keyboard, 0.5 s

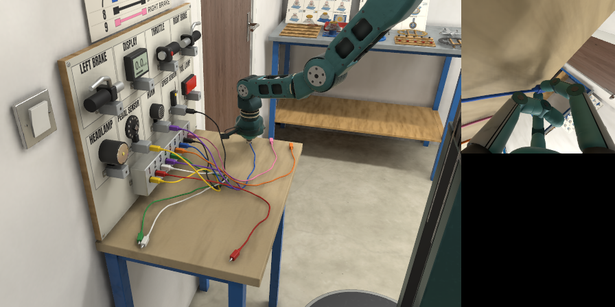R 64 667 1277, 3 76 64, 3 -64 76, 21, tips 0 28 103, 12 7 149, -12 7 150. Base. Camera 1511, 0 50 87, 100 0 0

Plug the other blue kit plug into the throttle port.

> d7 r110 s8 i4 q10 l5 x15
